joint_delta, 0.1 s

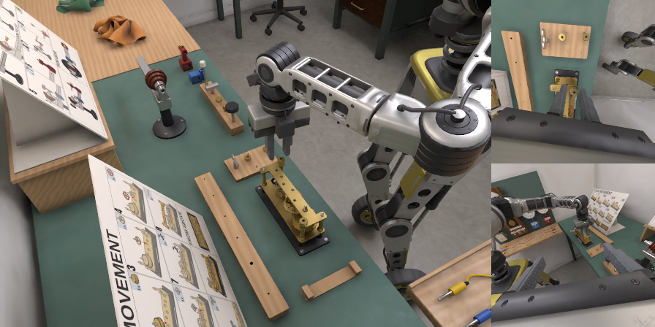R joints 46 44 -19 105 -60 83 -44, 411 -125 1196, -6 93 -35, 100 7 1, 110. L joints 68 51 -73 100 -103 93 -28, 451 249 959, 0 0 -100, -96 -26 0, 24. Torso joints 475. Base. Camera 505 815 1536, 2 -68 -73, -100 4 -6

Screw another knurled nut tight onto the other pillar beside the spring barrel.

L505435517443487523741500 B500500500
